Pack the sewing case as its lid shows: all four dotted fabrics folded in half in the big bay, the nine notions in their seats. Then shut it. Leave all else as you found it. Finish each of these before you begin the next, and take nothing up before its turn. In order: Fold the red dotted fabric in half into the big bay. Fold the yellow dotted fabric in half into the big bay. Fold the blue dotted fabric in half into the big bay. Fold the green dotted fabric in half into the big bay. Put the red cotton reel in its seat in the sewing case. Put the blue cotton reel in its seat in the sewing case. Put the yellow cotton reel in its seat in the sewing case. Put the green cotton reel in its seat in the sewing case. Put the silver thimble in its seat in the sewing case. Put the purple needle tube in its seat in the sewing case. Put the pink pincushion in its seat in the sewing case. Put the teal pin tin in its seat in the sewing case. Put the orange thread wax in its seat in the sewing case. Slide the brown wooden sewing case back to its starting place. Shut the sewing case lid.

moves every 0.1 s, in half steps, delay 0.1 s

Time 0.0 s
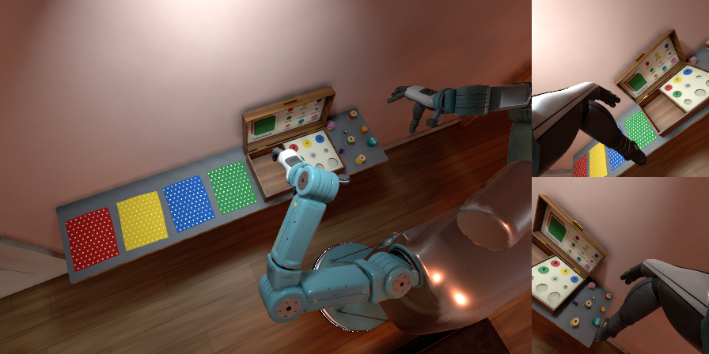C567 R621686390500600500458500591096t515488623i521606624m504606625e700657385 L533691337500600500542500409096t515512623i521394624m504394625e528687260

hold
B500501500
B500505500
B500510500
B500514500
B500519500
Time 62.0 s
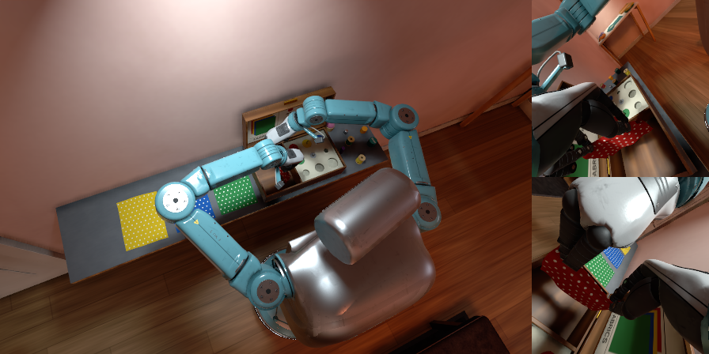C567 R530738388490597520409499458000t513532624i521542622m506545563e626697391 L544738365498600503416500446000t514463625i517449625m506456565e464682312

B500486500
B500492500
hold
hold
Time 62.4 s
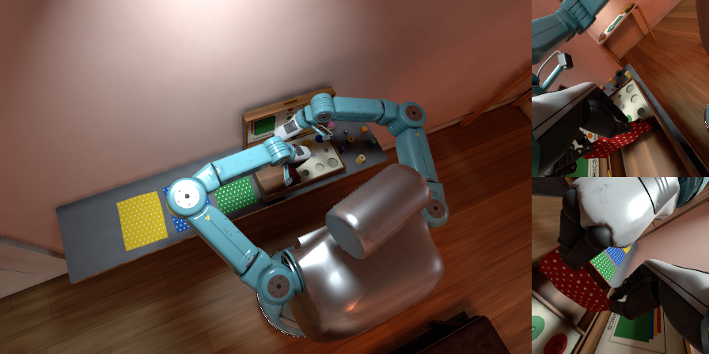C567 R533738390490597520409499458000t513532624i521542622m506545563e630697393 L547738366498600503416500446000t514463625i517449625m506456565e468682313

hold
hold
hold
hold
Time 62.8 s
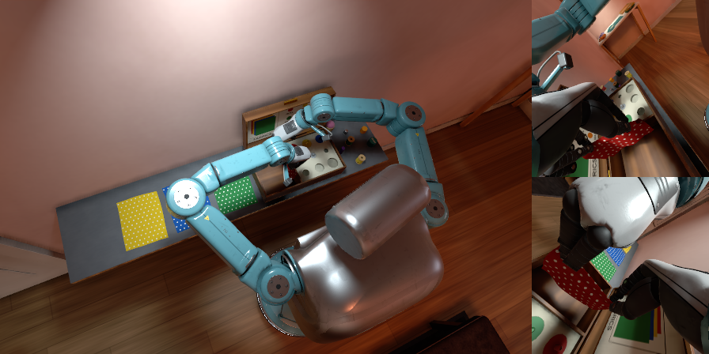C567 R533738390490597520409500458000t513532624i521542622m506545563e630697393 L547738366498600503416500446000t514463625i517449625m506456565e467682313

hold
hold
hold
hold
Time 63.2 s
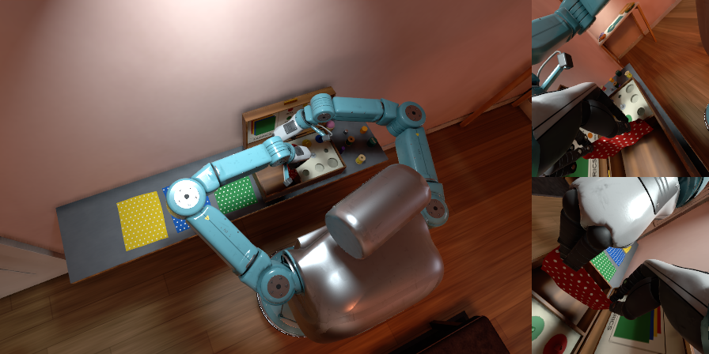C567 R533738390490597520409500458000t513532624i521542622m506545563e630697393 L547738366498600503416500446000t514463625i517449625m506456565e467682313

hold
hold
hold
R501510502 L502510503499502498500
R503520505 L504520507497502499500
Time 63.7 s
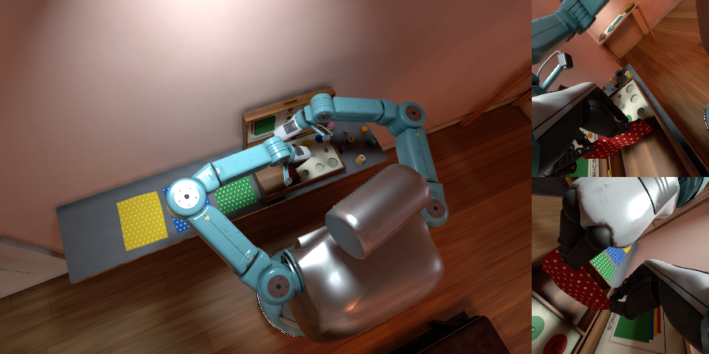C567 R533739390490597520409500458000t513532624i521542622m506545563e630697393 L547738367499600503415501447000t514463625i517449625m506456565e467682314

R506532508 L508532509496502498500
R508538509500498500500 L511536509496504498500
R510540508 L511538509
R510538508 L510536508
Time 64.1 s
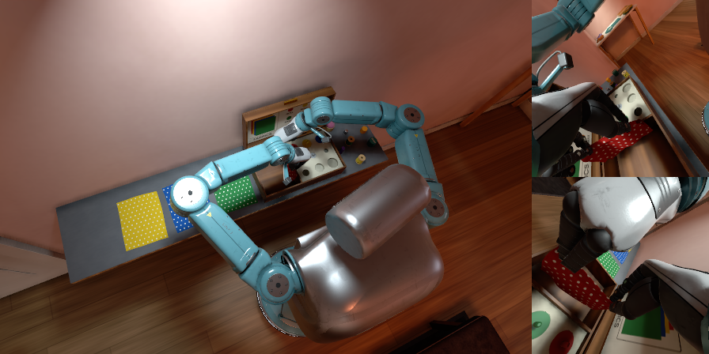C567 R535746391490597520409500458000t513532624i521542622m506545563e631702393 L549746368500600500414500448000t514463625i517449625m506456565e469687317

R511534505 L511536505
R511534505 L511534505500500500500
R509530503 L509530503
R506528501 L506526501e504508507
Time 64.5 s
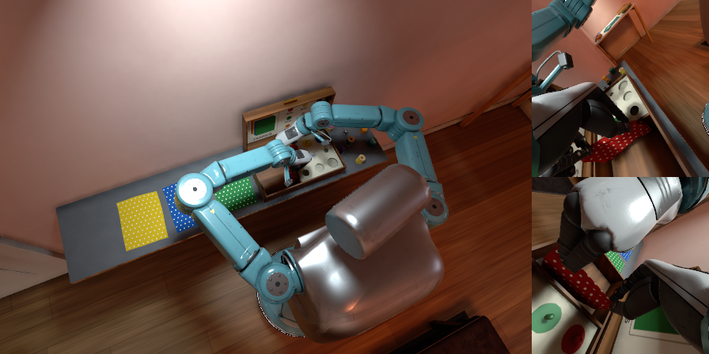C567 R537753392490597520409500458000t513532624i521542622m506545563e634706393 L551753370500600500414500448000t514463625i517449625m506456565e471691320

R497522499502500499500 L496522498e500504500
R491520497 L489518495
R484518494 L486518493
R483518492 L483518492
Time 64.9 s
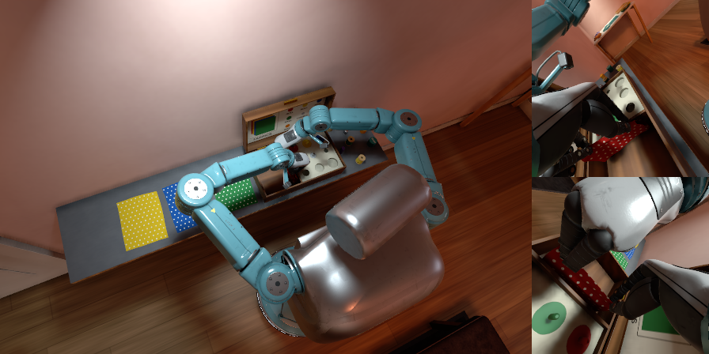C567 R535758392491597521409500458000t513532624i521542622m506545563e632708393 L550757369500600500414500448000t514463625i517449625m506456565e470692319

R483516492 L483518492
R483518492 L482520490
R482520490 L482520490
R480520492e480504499 L482520490
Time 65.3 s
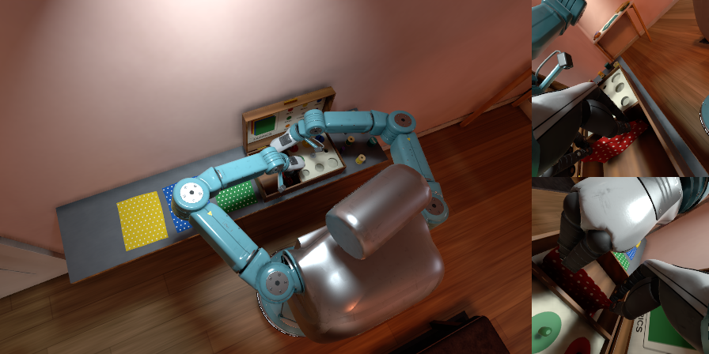C567 R532761390491597521409500458000t513532624i521542622m506545563e628710392 L546761367500600500414500448000t514463625i517449625m506456565e467694316

R480520492 L483520492
R482520490 L482520490
R483522492 L482520490
R483520492 L482520490
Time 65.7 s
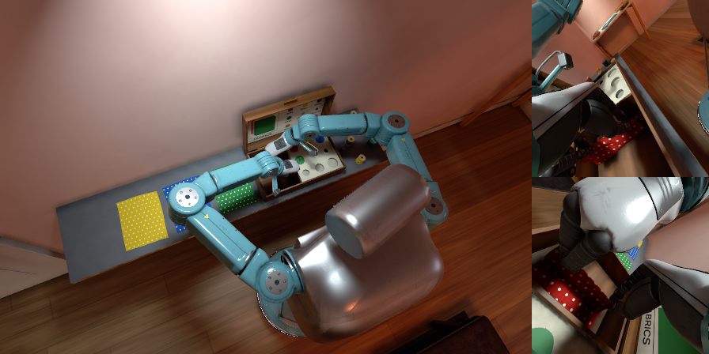C567 R528766388491597521409500458000t513532624i521542622m506545563e624711392 L542765365500600500414500448000t514463625i517449625m506456565e465697314

R483520492 L483522492
R483522492 L483522492
R483522492 L483520492
R483520492 L483520492e492504488
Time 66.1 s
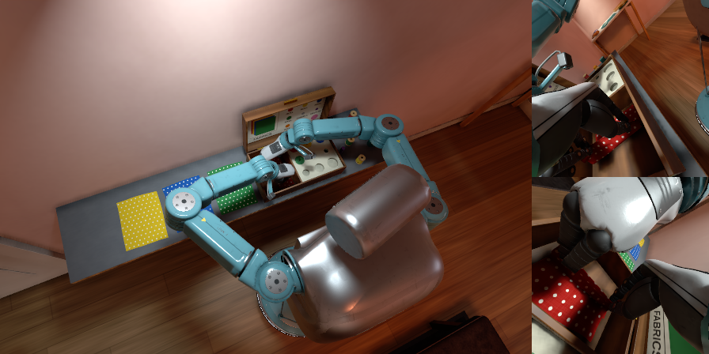C567 R525770387491597521409500458000t513532624i521542622m506545563e621713391 L539769364500600500414500448000t514463625i517449625m506456565e463699312

R483520492 L483520492
R483520492 L483520492
R486518493 L487518494
R491512497 L489514495
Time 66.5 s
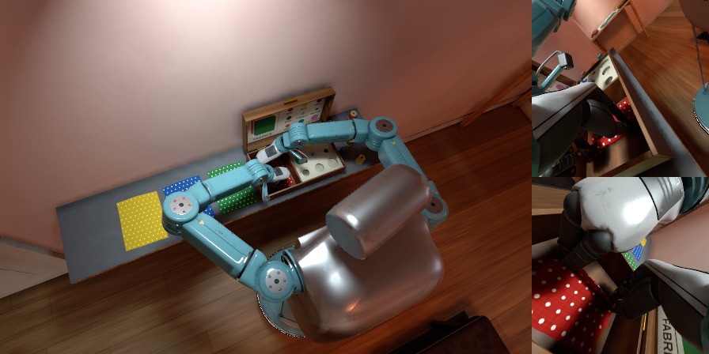C567 R521774385491597521409500458000t513532624i521542622m506545563e617716390 L535774362500600500414500448000t514463625i517449625m506456565e461701309

R496506498
hold
hold
R504496502 L504494502
R508490504 L508490504
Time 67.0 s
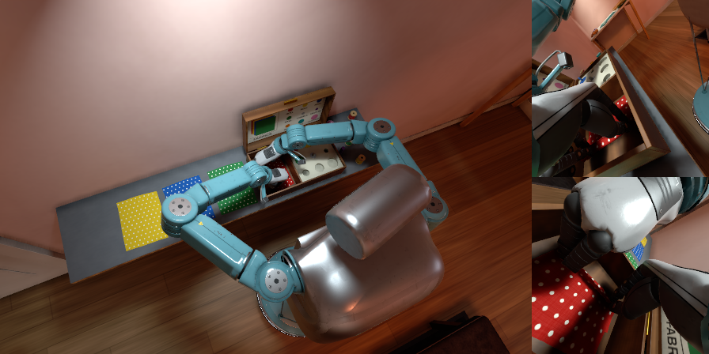C567 R520775385491597521409500458000t513532624i521542622m506545563e616716389 L534775362500600500414500448000t514463625i517449625m506456565e461702308

R512484507 L513484506
R514482507 L516482506
R517480508 L517480508
R518478510 L517480508
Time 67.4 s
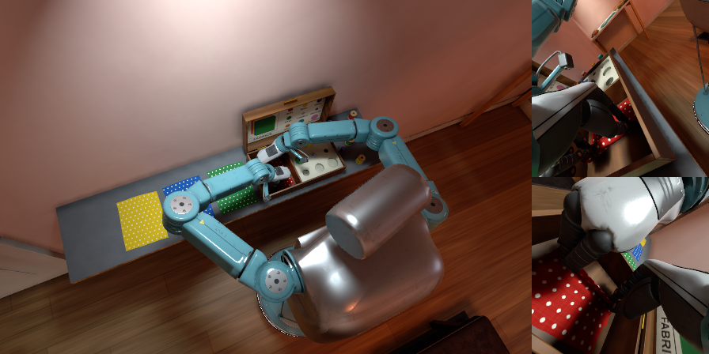C567 R523772386491597521409500458000t513532624i521542622m506545563e619715391 L537771363500600500414500448000t514463625i517449625m506456565e462700310

R515478509 L517478508
R515480509 L517480508
R513484506 L513484506
R511488505 L511488505
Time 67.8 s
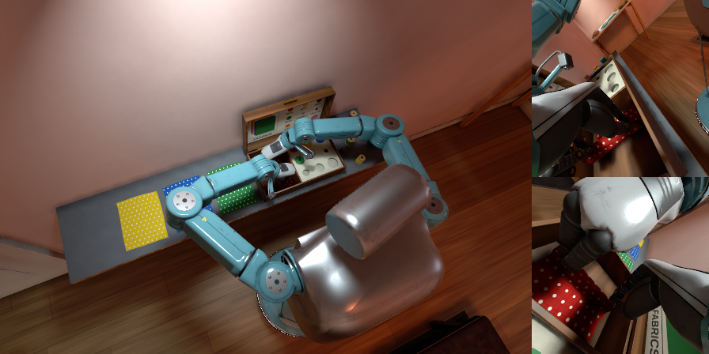C567 R526767388490597521409500458000t513532624i521542622m506545563e623712391 L541767365500600500414500448000t514463625i517449625m506456565e464698313

hold
R501498502
hold
hold
R499490498e499488503 L500490500
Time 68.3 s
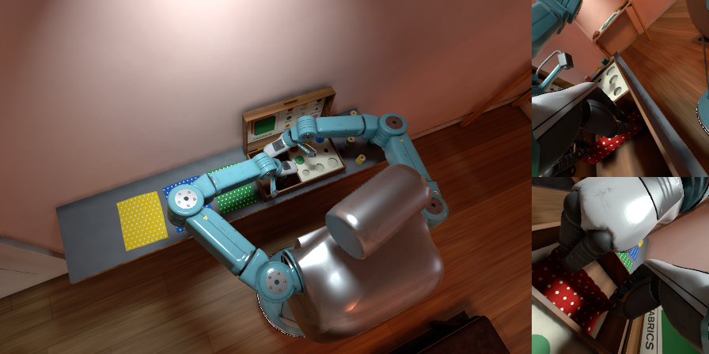C567 R527766388491597521409500458000t513532624i521542622m506545563e624712392 L542766365500600500414500448000t514463625i517449625m506456565e465698313

R499480498e499482503 L499478498e498482497
R496470498 L496468498
R493464497 L492464496
R489464495 L489464495
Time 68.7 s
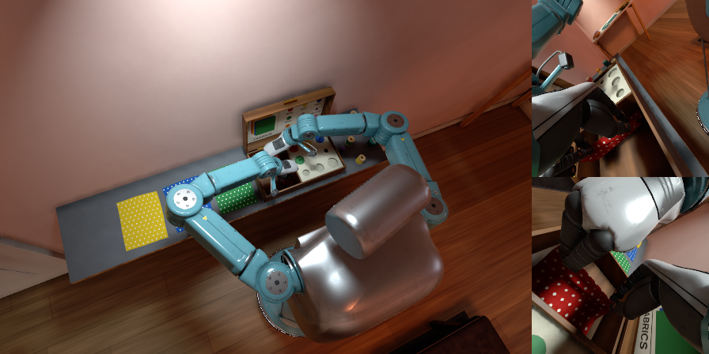C567 R527762388490597521409500458000t513532624i521542622m506545563e623708392 L541761365500600500414500448000t514463625i517449625m506456565e464694312

R487466494 L488468493
R484470494 L486470493
R480474492 L480474492
R473476489 L473476489
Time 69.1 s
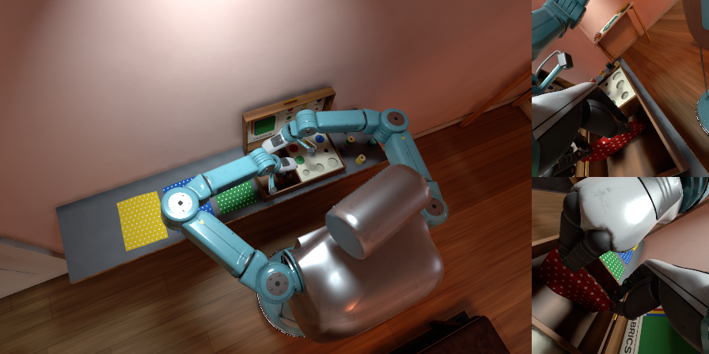C567 R524755386491597521409500458000t513532624i521542622m506545563e620705392 L538754363500600500414500448000t514463625i517449625m506456565e461691308

R468478485 L468478485
R467484483 L467484483
R468492485 L468492485
R470500487 L470498487e485498469
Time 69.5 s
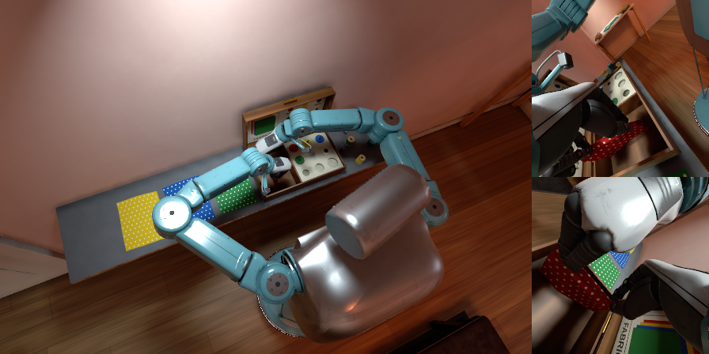C567 R518751384491597521409500458000t513532624i521542622m506545563e615704391 L533751361500600500414500448000t514463625i517449625m506456565e458691303

R470504487 L470504487
R476508489e478498493 L478508488
R487510494e488498496 L486512493
R496514498 L496516498
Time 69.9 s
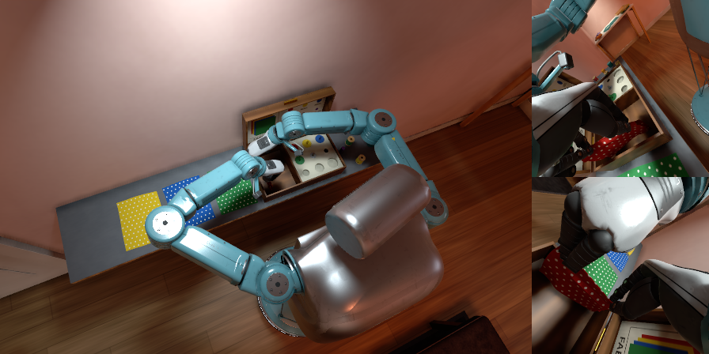C567 R512752381491597521409500458000t513532624i521542622m506545563e608704389 L526751358500600500414500448000t514463625i517449625m506456565e455692296

R501518502 L501518502
R505520504 L507518503
R511518505 L511518505
R514518507 L514518507
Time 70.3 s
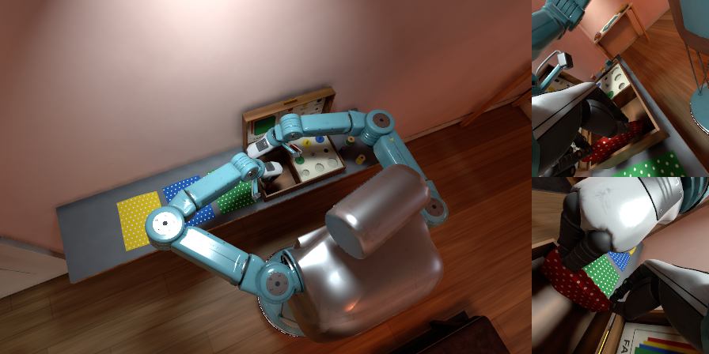C567 R512755381491597521409500458000t513532624i521542622m506545563e609706389 L527755358500600500414500448000t514463625i517449625m506456565e456694298

R517518508 L517518508
R517520508 L517518508
R517520508 L517520508
R517522508 L517522508
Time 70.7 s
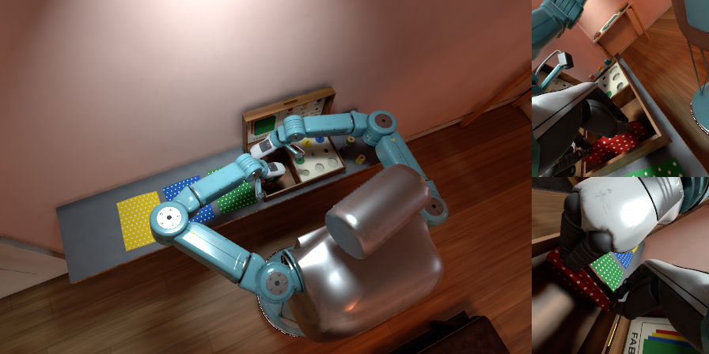C567 R516759383491597521409500458000t513532624i521542622m506545563e613708390 L530759360500600500414500448000t514463625i517449625m506456565e457695302

R517522508 L519522507
R517522508 L517520508
R518520510 L517520508e514502522
R518522510 L517522508
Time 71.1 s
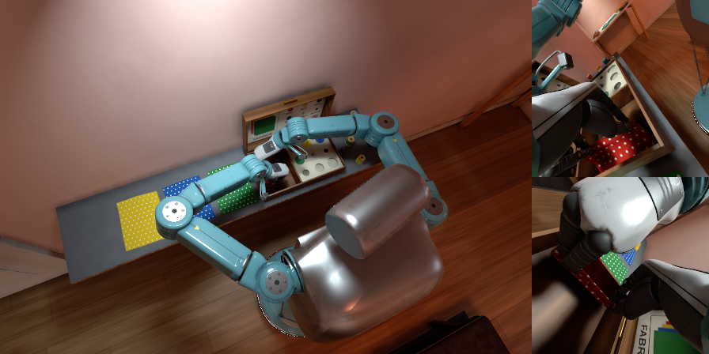C567 R519763384490597521409500458000t513532624i521542622m506545563e615710390 L533763361500600500414500448000t514463625i517449625m506456565e459697305

R517522508 L517522508
R517522508 L517522508
R517522508 L517520508
R517522508 L517520508
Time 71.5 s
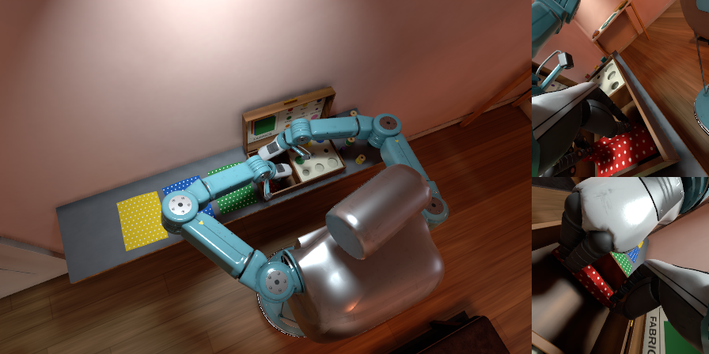C567 R523768386490597521409500458000t513532624i521542622m506545563e620713391 L538768363500600500414500448000t514463625i517449625m506456565e462699311

R515520509 L517520508
R515520509 L517522508
R516520506 L516522506
R513518506 L513518506
